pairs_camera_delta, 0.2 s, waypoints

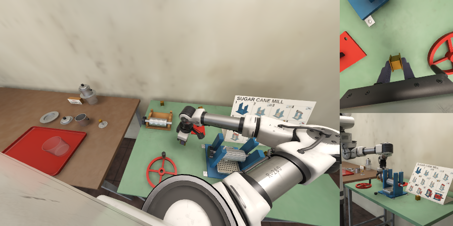R 82 160 666, 0 68 74, -42 67 -61, 29. Base. Camera 673, 0 -68 -73

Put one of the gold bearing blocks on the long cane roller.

position x=+16 y=-26 z=-41 rotation rx=+0.0 ry=-10.3 rz=-11.1 grip=-29 | base forward=+0 left=+0 turn_left=+0.0
